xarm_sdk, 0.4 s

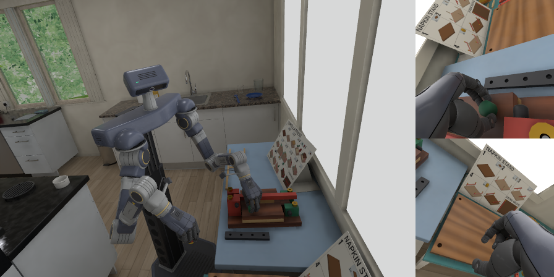R 414 -359 242, 0 0 -100, 99 17 0, 18, tips 15 24 125, 16 69 125, 7 44 74, -10 40 66, -22 39 59. L 505 6 93, 0 1 -100, -80 60 1, 20, tips 19 -34 123, 24 -69 125, 6 -68 125, -10 -40 60, -21 -40 54. Base. Camera 820 -789 887, -48 76 -43, 87 47 -13
right.set_servo_cartesian([414.2, -359.1, 242.3, -179.9, 0.1, 99.9])
right.set_gripper_position(158)
right.move_thumb(15.0, 23.6, 124.8)
right.move_index(15.6, 69.1, 125.4)
right.move_middle(6.6, 43.8, 73.8)
right.move_ring(-9.9, 40.0, 65.7)
right.move_little(-21.6, 39.1, 59.0)
left.set_servo_cartesian([504.6, 6.0, 93.0, 179.6, 0.1, -127.0])
left.set_gripper_position(179)
left.move_thumb(18.5, -33.5, 123.4)
left.move_index(24.2, -69.0, 125.1)
left.move_middle(5.8, -68.4, 124.7)
left.move_ring(-10.0, -40.4, 60.1)
left.move_little(-21.0, -40.4, 54.4)
base.move(0.0, 0.0, 0.0)

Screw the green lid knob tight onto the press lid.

right.set_servo_cartesian([414.1, -359.3, 242.1, -180.0, 0.2, 99.9])
right.set_gripper_position(157)
right.move_thumb(15.2, 22.8, 124.8)
right.move_index(15.5, 69.0, 125.4)
right.move_middle(6.5, 43.9, 73.9)
right.move_ring(-9.9, 39.9, 65.7)
right.move_little(-21.4, 39.1, 59.0)
left.set_servo_cartesian([505.3, 6.4, 93.0, 179.8, 0.1, -179.5])
left.set_gripper_position(31)
left.move_thumb(13.6, -41.2, 121.5)
left.move_index(23.2, -62.5, 124.2)
left.move_middle(6.2, -64.0, 123.3)
left.move_ring(-9.9, -42.0, 56.4)
left.move_little(-21.4, -41.1, 51.2)
